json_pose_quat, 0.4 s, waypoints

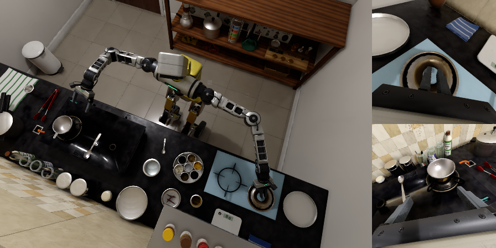R 515 -430 232, 81 -6 -59, -7 -100 0, 110. L 360 820 56, 53 52 -67, 69 -72 0, 14. Base. Camera 580 407 1309, -27 -18 -94, -53 85 -1
{"right": {"position": [0.515, -0.430, 0.232], "rotation": [0.015, 0.891, -0.033, 0.453], "gripper": 0.110}, "left": {"position": [0.360, 0.820, 0.056], "rotation": [0.152, -0.848, -0.342, -0.376], "gripper": 0.014}, "base": [0.000, 0.000, 0.000]}

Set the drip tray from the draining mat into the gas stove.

{"left": {"position": [0.366, 0.826, 0.020], "rotation": [0.154, -0.846, -0.344, -0.377]}}
